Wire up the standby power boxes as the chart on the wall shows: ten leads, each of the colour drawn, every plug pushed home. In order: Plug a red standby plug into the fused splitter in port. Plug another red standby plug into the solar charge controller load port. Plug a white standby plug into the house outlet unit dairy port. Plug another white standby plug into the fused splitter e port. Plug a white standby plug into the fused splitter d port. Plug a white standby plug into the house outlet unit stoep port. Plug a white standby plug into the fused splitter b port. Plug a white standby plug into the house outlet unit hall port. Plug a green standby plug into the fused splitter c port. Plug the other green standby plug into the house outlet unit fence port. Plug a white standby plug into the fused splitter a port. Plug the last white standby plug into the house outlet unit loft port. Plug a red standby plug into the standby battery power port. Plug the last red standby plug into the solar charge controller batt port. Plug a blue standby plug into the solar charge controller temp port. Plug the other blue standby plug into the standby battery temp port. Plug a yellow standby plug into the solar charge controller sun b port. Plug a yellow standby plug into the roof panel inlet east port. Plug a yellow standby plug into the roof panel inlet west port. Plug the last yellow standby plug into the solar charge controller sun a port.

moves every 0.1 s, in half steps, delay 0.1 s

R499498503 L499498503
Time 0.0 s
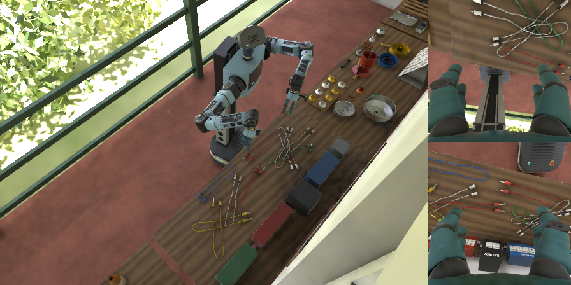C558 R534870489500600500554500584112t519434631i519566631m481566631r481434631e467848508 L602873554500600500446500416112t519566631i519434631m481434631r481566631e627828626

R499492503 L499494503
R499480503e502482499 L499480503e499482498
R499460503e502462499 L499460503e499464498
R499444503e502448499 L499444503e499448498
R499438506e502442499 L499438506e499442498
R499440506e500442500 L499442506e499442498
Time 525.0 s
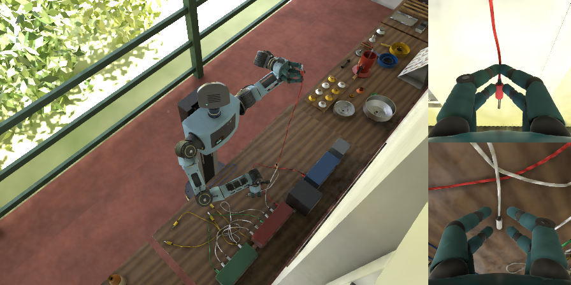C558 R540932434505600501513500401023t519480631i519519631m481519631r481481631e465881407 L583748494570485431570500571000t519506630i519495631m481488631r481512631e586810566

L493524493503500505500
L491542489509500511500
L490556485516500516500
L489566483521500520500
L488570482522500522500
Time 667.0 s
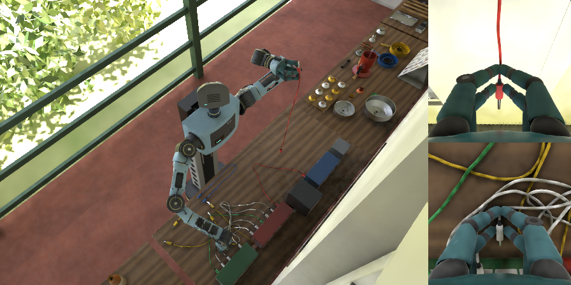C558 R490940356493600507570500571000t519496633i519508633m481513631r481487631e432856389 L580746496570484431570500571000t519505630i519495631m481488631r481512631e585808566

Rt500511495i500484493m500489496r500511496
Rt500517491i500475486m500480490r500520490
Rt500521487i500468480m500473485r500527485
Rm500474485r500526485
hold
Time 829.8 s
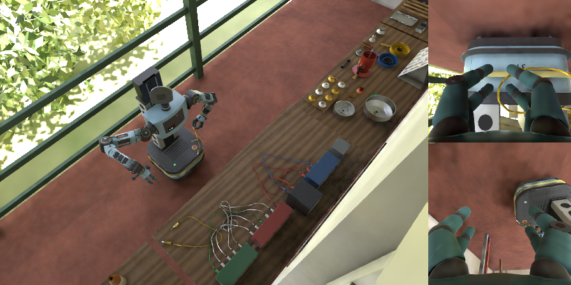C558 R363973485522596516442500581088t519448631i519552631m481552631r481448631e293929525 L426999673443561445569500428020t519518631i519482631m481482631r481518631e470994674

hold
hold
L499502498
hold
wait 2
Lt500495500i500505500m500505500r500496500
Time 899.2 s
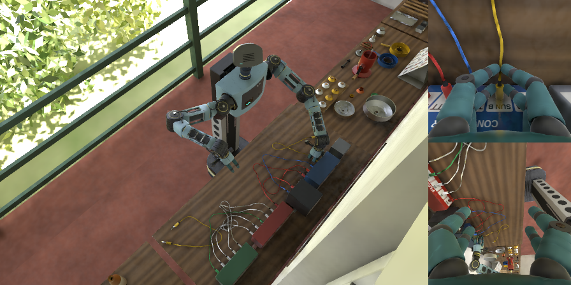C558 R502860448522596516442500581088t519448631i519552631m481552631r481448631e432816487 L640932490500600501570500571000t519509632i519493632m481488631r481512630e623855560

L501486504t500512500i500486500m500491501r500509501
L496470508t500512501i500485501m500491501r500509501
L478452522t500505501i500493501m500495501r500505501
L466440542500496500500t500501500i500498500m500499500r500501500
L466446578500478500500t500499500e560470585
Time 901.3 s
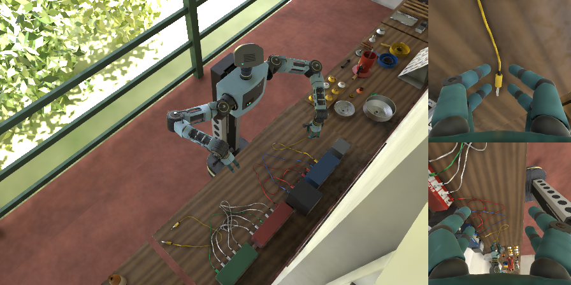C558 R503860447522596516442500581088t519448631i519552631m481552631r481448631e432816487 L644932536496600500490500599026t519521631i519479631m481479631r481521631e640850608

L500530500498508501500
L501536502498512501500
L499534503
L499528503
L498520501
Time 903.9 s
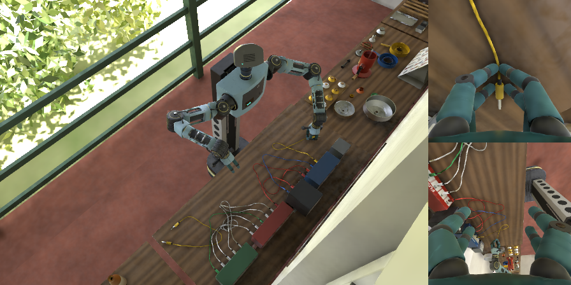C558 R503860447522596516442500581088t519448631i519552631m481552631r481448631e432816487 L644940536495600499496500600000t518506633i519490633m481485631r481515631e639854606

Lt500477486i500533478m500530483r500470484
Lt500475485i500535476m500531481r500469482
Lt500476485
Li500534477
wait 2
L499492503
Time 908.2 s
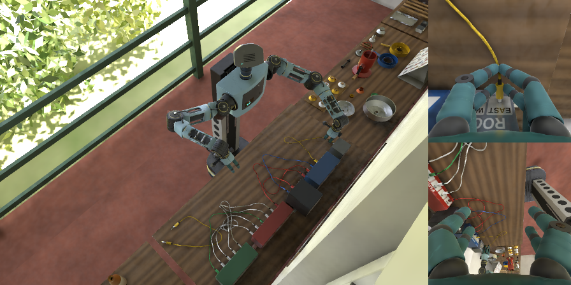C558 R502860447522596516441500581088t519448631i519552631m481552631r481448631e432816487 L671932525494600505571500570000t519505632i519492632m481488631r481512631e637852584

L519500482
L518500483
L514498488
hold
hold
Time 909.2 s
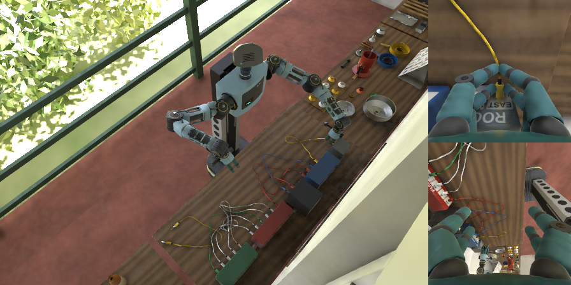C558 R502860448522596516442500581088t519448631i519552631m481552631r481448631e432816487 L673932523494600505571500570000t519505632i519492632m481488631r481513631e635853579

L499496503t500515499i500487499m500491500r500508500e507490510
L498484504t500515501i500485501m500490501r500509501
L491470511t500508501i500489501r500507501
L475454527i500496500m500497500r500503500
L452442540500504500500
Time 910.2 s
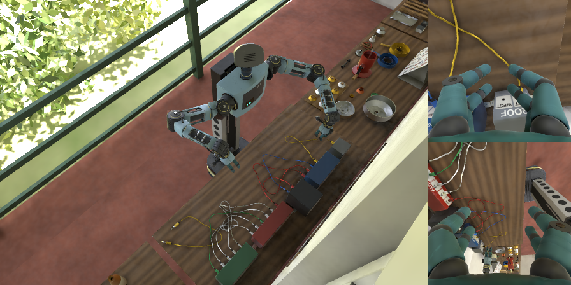C558 R503860447522596516442500581088t519448631i519552631m481552631r481448631e432816487 L653919524497600505585499553026t519521631i519479631m481479631r481521631e641846594

L361476422500616500500
L364476423498618501500
L365476425498618501500e476490417
L365476425498618501500
L364476423498618501500
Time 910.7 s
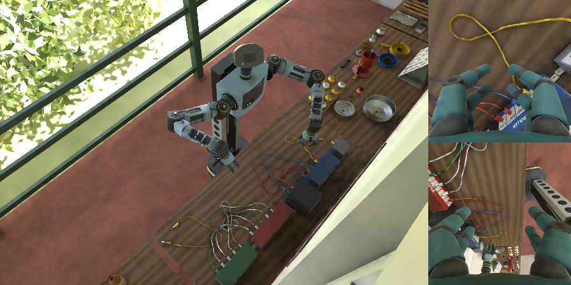C558 R503860447522596516441500581088t519448631i519552631m481552631r481448631e432816487 L626915508502600505597500475026t519521631i519479631m481479631r481521631e638845581

L363476421498612501500
L364474423497602502500
L377476431497576502500
L396480442498548501500e443492425
L421486457498524501500
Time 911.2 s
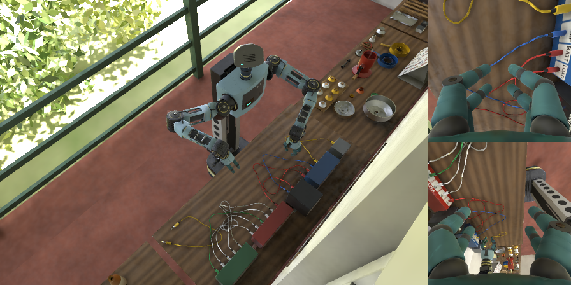C558 R503860447522596516441500581088t519448631i519552631m481552631r481448631e432816487 L599910492504600503557500418026t519521631i519479631m481479631r481521631e628843562

L444490470
L467494483
hold
hold
hold
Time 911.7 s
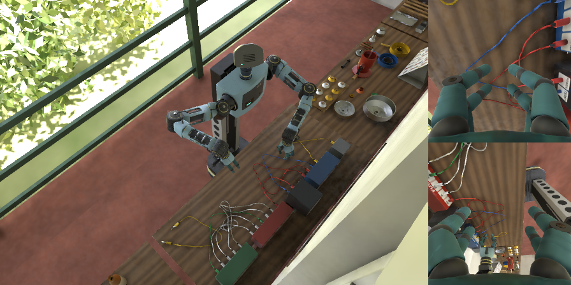C558 R503860447522596516442500581088t519448631i519552631m481552631r481448631e432816487 L590908486504600502552500414026t519521631i519479631m481479631r481521631e621842554

hold
hold
B499498500
B498493500
B497488500
B496483500
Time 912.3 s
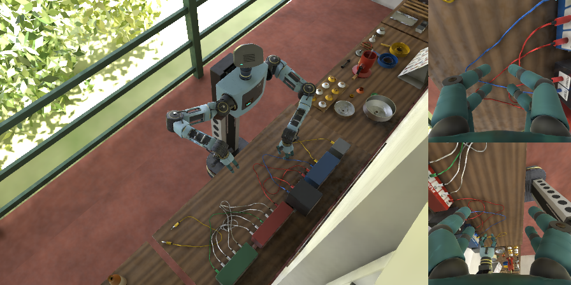C558 R501860446521596516442500581088t519448631i519552631m481552631r481448631e431816487 L588908486504600502552500414026t519521631i519479631m481479631r481521631e620842553

B494479500
L498498501 B493474500
B491470500
B490466500
B489462501
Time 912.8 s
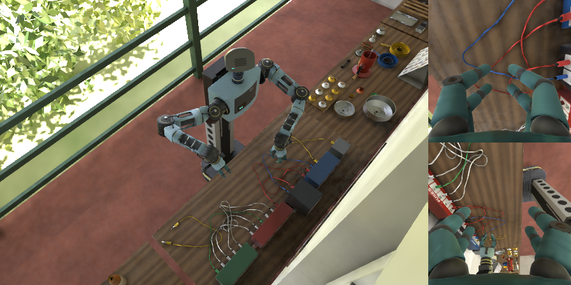C558 R489860439522596516442500581088t519448631i519552631m481552631r481448631e420816480 L576908478504600502552500414026t519521631i519479631m481479631r481521631e609842546

B488458501
B487454500
B487451500
B486448500
B485445500
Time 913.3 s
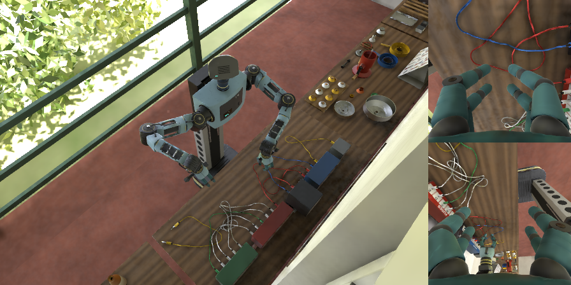C558 R467860426522596516441500581088t519448631i519552631m481552631r481448631e399816468 L554908465504600502552500415026t519521631i519479631m481479631r481521631e588842534

B484443500
B483441501
B483439501
B483438500
B482437500
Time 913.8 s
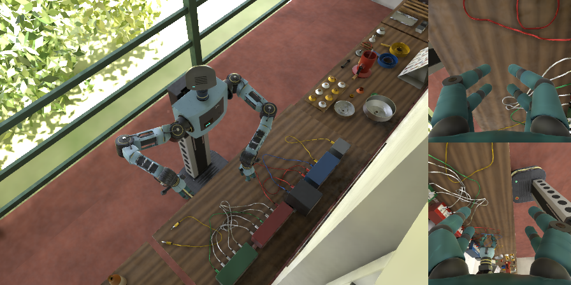C558 R442860411522596516441500581088t519448631i519552631m481552631r481448631e371816451 L529908450504600502552500415026t519521631i519479631m481479631r481521631e560842518

B482437500
B482437500
B482437500
B482437501
B483438501
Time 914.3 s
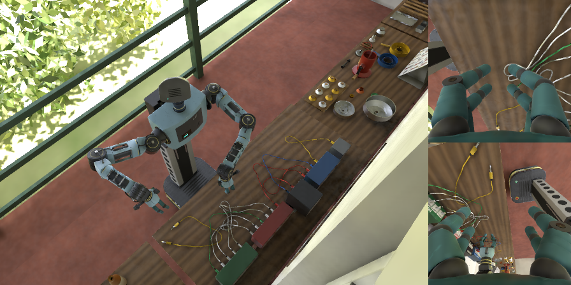C558 R408860391522596516441500581088t519448631i519552631m481552631r481448631e340816433 L495908430504600502552500415026t519521631i519479631m481479631r481521631e529842500

B483440500
B484442500
B484443501
B485446501
B486449500
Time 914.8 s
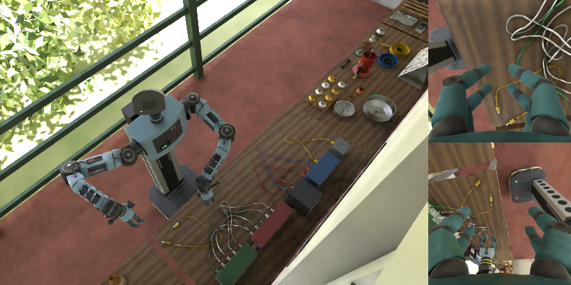C558 R379860374522596516441500581088t519448631i519552631m481552631r481448631e311816415 L466908413504600502552500415026t519521631i519479631m481479631r481521631e500842483

B486452500
B487454500
B488458500
B490462500
B491467500
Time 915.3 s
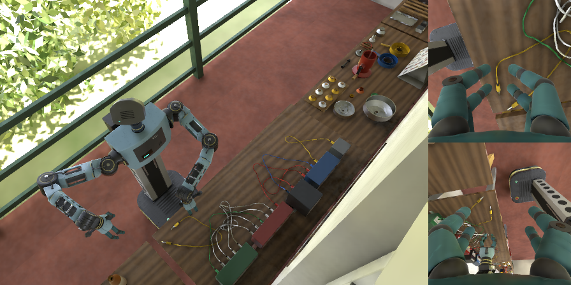C558 R357860360522596516441500581088t519448631i519552631m481552631r481448631e288816401 L444908400504600502552500415026t519521631i519479631m481479631r481521631e477842469

B492471500
B493475500
B494480501
B495485500
B497489500
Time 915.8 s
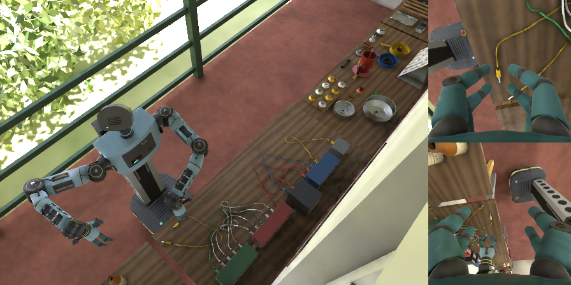C558 R345860353522596516441500581088t519448631i519552631m481552631r481448631e275816393 L432908393504600502552500415026t519521631i519479631m481479631r481521631e463842461

B499494500
hold
hold
hold
hold
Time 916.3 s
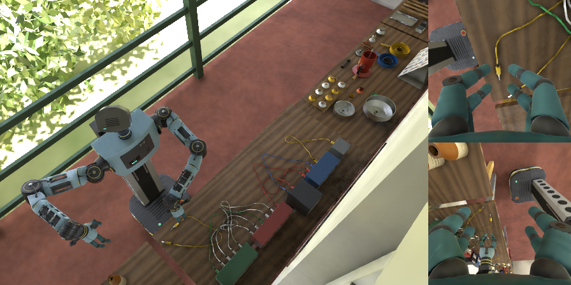C558 R343860352521596516441500581088t519448631i519552631m481552631r481448631e272816392 L430908392504600502552500415026t519521631i519479631m481479631r481521631e461842459

hold
hold
hold
hold
hold
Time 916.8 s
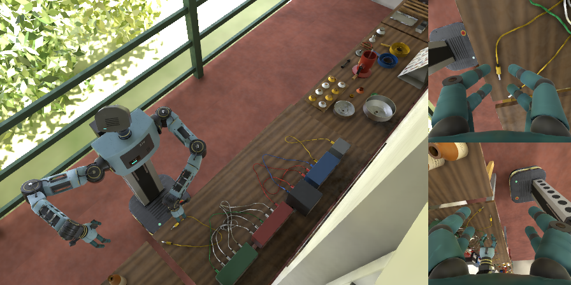C558 R343860352522596516441500581088t519448631i519552631m481552631r481448631e272816392 L430908392504600502552500415026t519521631i519479631m481479631r481521631e461842459

hold
hold
L497518502500498500500
L494540502500494500500
L489568502500488500500
L487588502502484499500
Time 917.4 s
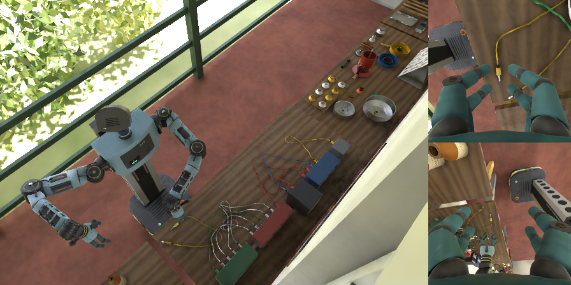C558 R343860352522596516441500581088t519448631i519552631m481552631r481448631e272816392 L429912392504600502554500416026t519521631i519479631m481479631r481521631e460844459

L487592502501484497500
L487586502499486498500
L491568501
L492550503
hold
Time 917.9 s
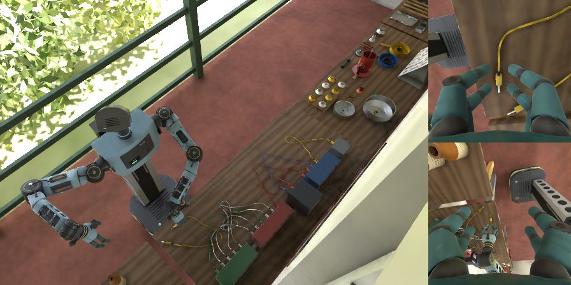C558 R343860352522596516441500581088t519448631i519552631m481552631r481448631e272816392 L427929391504600503562500421026t519521631i519479631m481479631r481521631e455853457

L499512503
L499504503500500500500
hold
hold
hold
L498508501
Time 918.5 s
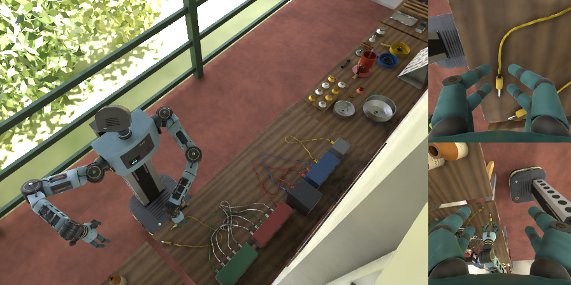C558 R343860352522596516441500581088t519448631i519552631m481552631r481448631e272816392 L427932391504600503562500421026t519521631i519479631m481479631r481521631e454854457

L496516498
L495528496
L495532496
L497532499498502501500
L498528501
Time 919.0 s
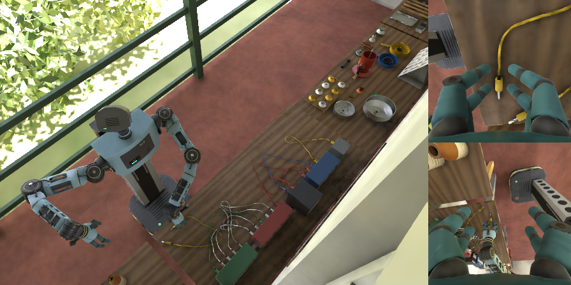C558 R343860352522596516441500581088t519448631i519552631m481552631r481448631e272816392 L426936391504600504562500421026t519521631i519479631m481479631r481521631e451856456

L499520503
L499514503
L499508503
hold
hold
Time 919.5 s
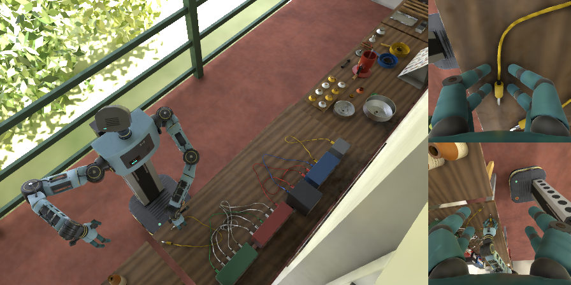C558 R343860352522596516441500581088t519448631i519552631m481552631r481448631e272816392 L426940390504600503561500421026t519521631i519479631m481479631r481521631e450859456

Lt500495500i500504500m500505500r500495500
hold
Lt500495500i500504500m500505500r500495500
Lt500495500i500504500m500505500r500495500
Lt500495500i500504500m500505500r500495500
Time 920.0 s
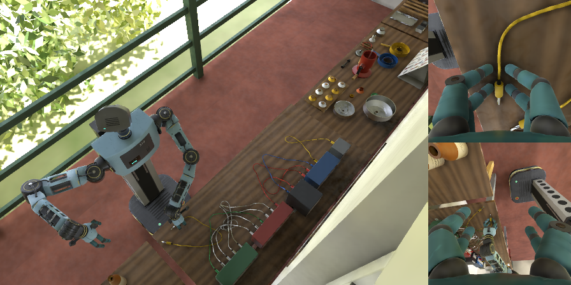C558 R343860352522596516441500581088t519448631i519552631m481552631r481448631e272816392 L425940390503600503561500421016t519515631i519483631m481483631r481517631e450859456

Lt500495500i500504500m500505500r500495500
Lt500495500i500504500m500505500r500495500
Lt500495500i500504500m500501500r500499500
Lt500495500i500504500m500500499r500500499
Lt500495500i500504500
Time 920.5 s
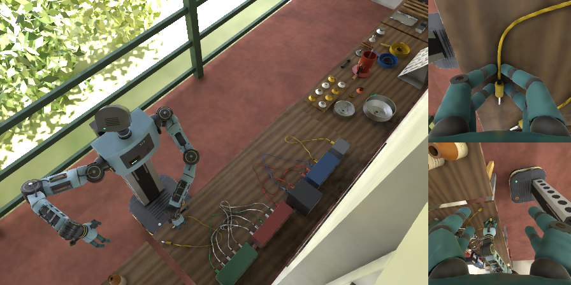C558 R343860352522596516441500581088t519448631i519552631m481552631r481448631e272816392 L425940390503600502561500421003t519507631i519489631m481485632r481514632e450859456

Lt500494500i500504501
Li500505500
Li500506499
Lt500496499i500508499m500500501
Lr500501500
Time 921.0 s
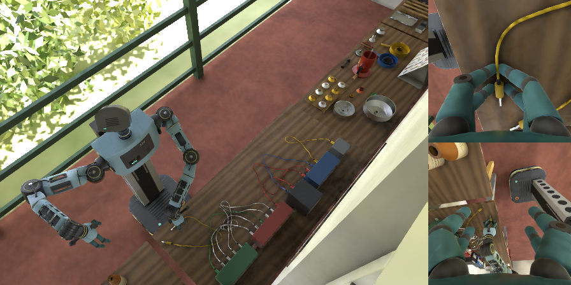C558 R343860352522596516441500581088t519448631i519552631m481552631r481448631e272816392 L426940390504600503561500421000t519504633i519490632m481485631r481514631e450859456

Li500504498
Lt500488494i500516492m500512495r500488496
Lt500480489i500527484m500523488r500476489
Lt500476484i500534477m500531482r500469482
Lr500471483
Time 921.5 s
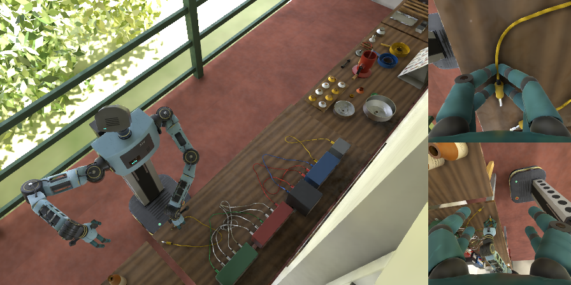C558 R343860352522596516441500581088t519448631i519552631m481552631r481448631e272816392 L426940390504600503561500421000t519503632i519492632m481487630r481512630e450859456

Li500533478m500529483
Lt500478486
hold
hold
hold
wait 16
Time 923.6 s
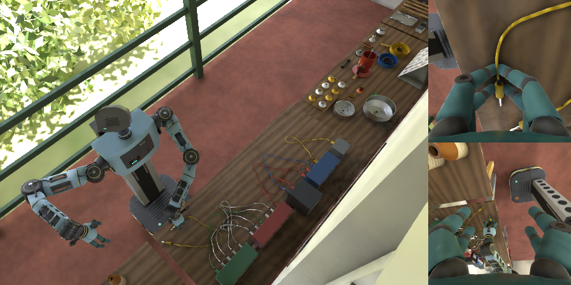C558 R343860352522596516441500581088t519448631i519552631m481552631r481448631e272816392 L426940390504600503561500421000t519502631i519492632m481487630r481512630e450859456

hold
hold
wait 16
L502488503
L503474505e511480498
L514454510500498500500
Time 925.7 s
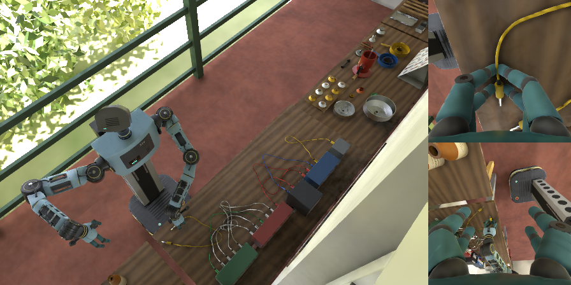C558 R343860352522596516441500581088t519448631i519552631m481552631r481448631e272816392 L426940390504600503561500421000t518502631i519492632m481487630r481512630e450859456

L528440520500496500500
L556442537500480500500
L581454552500462500500
L595468562501436502500
L600478566501414502500
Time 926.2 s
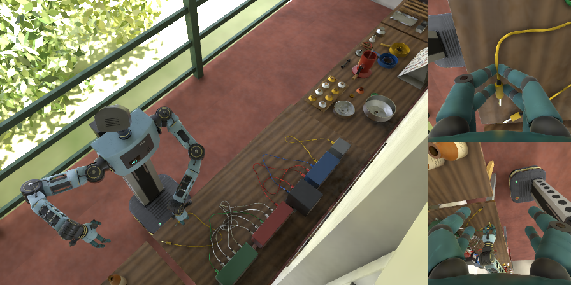C558 R343860352522596516441500581088t519448631i519552631m481552631r481448631e272816392 L433930395504600502568499427000t518502631i519492632m481487630r481512630e460853461

L593484567499398503500
L587490569498392501500e551494576
L581494571500390500500e545494578
L577496576500388500500e541494583
L574498578500388500500e535498585
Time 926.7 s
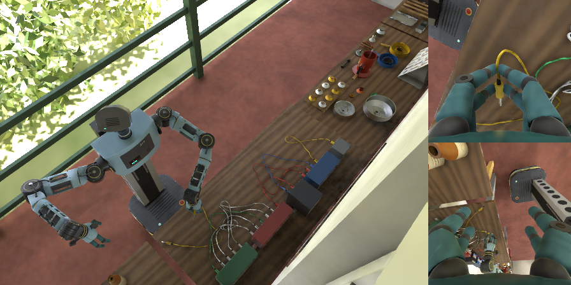C558 R343860352522596516441500581088t519448631i519552631m481552631r481448631e272816392 L452927408501600503599500485000t518502631i519492632m481487630r481512630e472851477

L572500579498388501500e530500588
L571502580500390500500e525498587
L571500580499390498500e520496588
L570502583499390498500e515496586
L569502584499388498500e510494587
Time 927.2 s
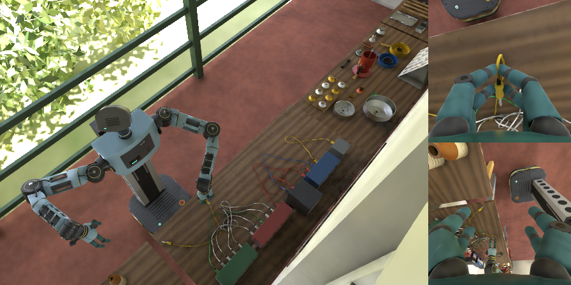C558 R343860352522596516441500581088t519448631i519552631m481552631r481448631e272816392 L467927423499600501580500560000t518502631i519492632m481487630r481512630e478851496

L567502585500388500500
L564502587500390500500
L566504595502396499500
L567502600501408497500
L563502597501430497500
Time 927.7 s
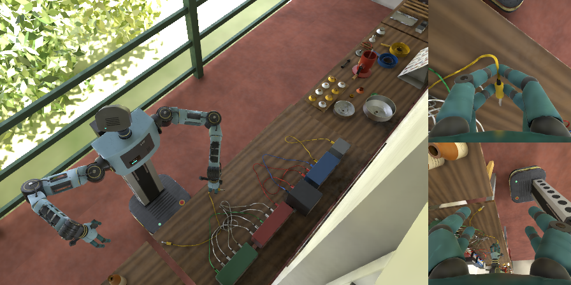C558 R343860352522596516441500581088t519448631i519552631m481552631r481448631e272816392 L481927440499600500515500599000t518502631i519492632m481487630r481512630e479849514

L555502586500454500500
L543502568500476500500
L532502551
L518500531502496499500
hold
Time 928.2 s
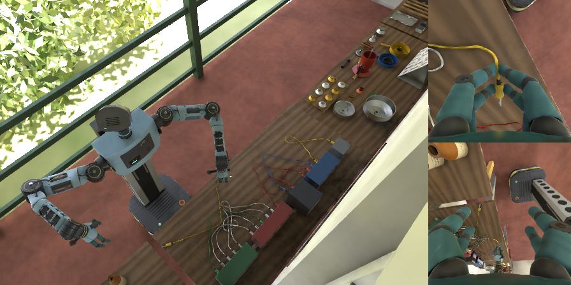C558 R343860352522596516441500581088t519448631i519552631m481552631r481448631e272816392 L491928456499600499482501598000t518502631i519492632m481487630r481512630e477847527

hold
hold
hold
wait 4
L498500501 B500502500
B500507500
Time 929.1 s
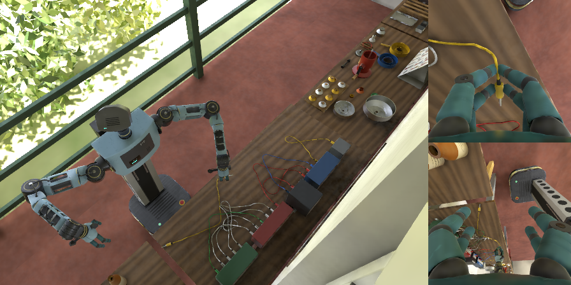C558 R343860352522596516441500581088t519448631i519552631m481552631r481448631e272816392 L493928458500600500481500598000t518502631i519492632m481487630r481512630e477847528

B500514500
B500521500
B500528499
B500535499
B499542499
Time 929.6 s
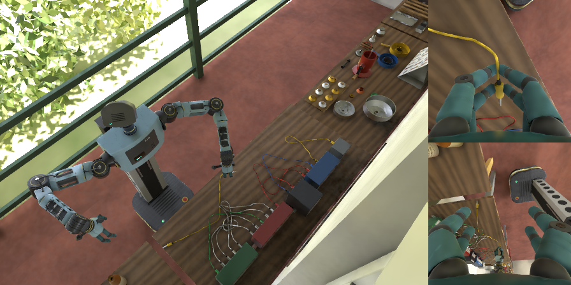C558 R350860360522596516441500581088t519448631i519552631m481552631r481448631e278816398 L500928466500600500482500598000t519502631i519492632m481487630r481512630e483847535

B499548499
B500553499
B500557499
L501500502 B499561499
B499565499
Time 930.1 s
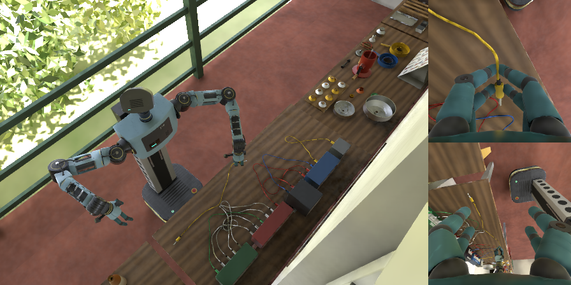C558 R367860378522596516441500581088t519448631i519552631m481552631r481448631e296816418 L517928483500600500482500598000t519502631i519492632m481487630r481512630e502847554

B500568499
B500570499
B499570499
B499570499
L498498501 B500570499
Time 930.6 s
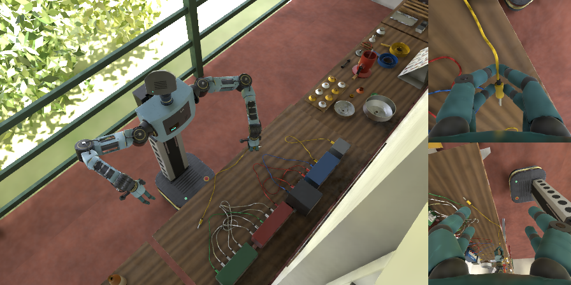C558 R392860405522596516442500581088t519448631i519552631m481552631r481448631e321816445 L542928510500600500482500598000t519502631i519492632m481487630r481512630e527847580

B500569499
B500567499
B500564499
B499560499
B499555499
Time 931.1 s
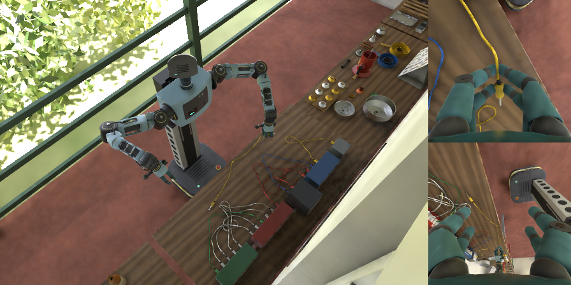C558 R420860434522596515442500581088t519448631i519552631m481552631r481448631e347816472 L570928538499600500483500598000t519502631i519492632m481487630r481512630e553847606

B500550499
B500545499
B500539499
B500533499
B500526500
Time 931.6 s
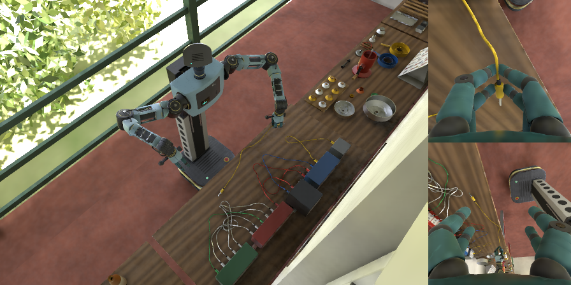C558 R436860453522596515442500582088t519448631i519552631m481552631r481448631e365816492 L587928556499600500483500599000t519502631i519492632m481487630r481512630e571847625

B499519500
B499511500
B501505500
B508503500
B518507499
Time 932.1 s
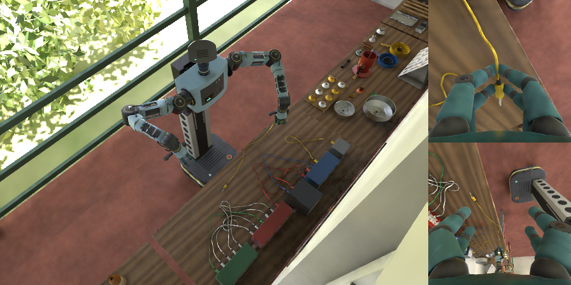C558 R441860458522596515442500582088t519448631i519552631m481552631r481448631e371816498 L592928561500600500483500599000t519502631i519492632m481487630r481512630e578847631

B530512499
B540517500
B547520500
B552523499
B554523499
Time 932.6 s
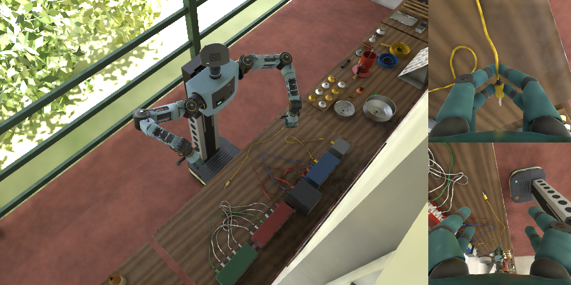C558 R458860451522596515442500582088t519448631i519552631m481552631r481448631e388816491 L609928554500600500483500599000t519502631i519492632m481487630r481512630e595847624

B553522500
B549521500
B542518499
B533514499
B522509500
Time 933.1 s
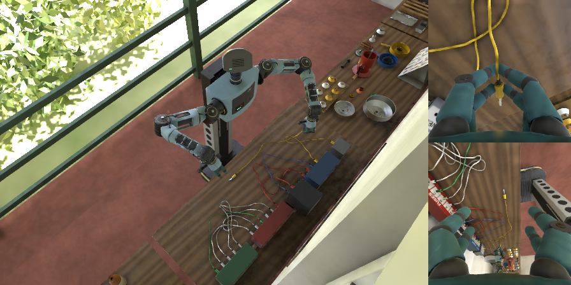C558 R488860439522596515443500582088t519448631i519552631m481552631r481448631e415816481 L639929542499600500483500599000t519502631i519492632m481487630r481512630e623847613

B511505500
hold
hold
hold
hold
